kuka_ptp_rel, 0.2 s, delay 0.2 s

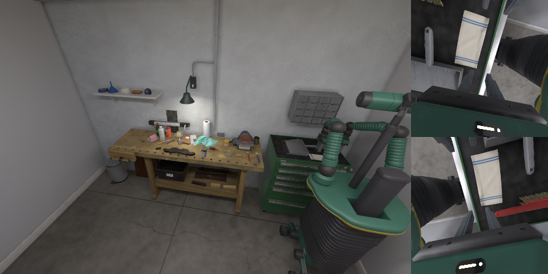R joints -4 15 19 102 -5 64 -66, 445 -60 239, 0 0 -100, 100 1 0, 34. L joints 8 13 26 105 -7 63 -69, 442 99 239, 0 0 -100, -100 -1 0, 34. Torso joints 676. Base. Camera -1007 900 1163, 83 16 -53, 19 -98 0

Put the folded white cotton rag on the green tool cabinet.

END
